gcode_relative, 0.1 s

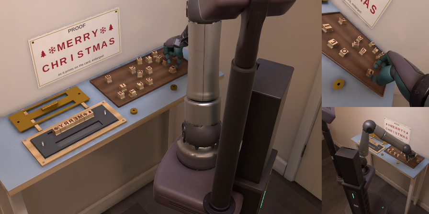R 319 -374 47, 0 0 -100, 95 -30 0, 13, tips 15 28 124, 15 66 125, 6 44 74, -10 40 66, -21 39 60. Base. Camera -205 874 1013, 31 -68 -66, -90 -43 2

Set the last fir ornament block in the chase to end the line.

G91 G1 X-0.2 Y0.2 Z-4.4 A0.0 B0.0 C0.0 S12.4
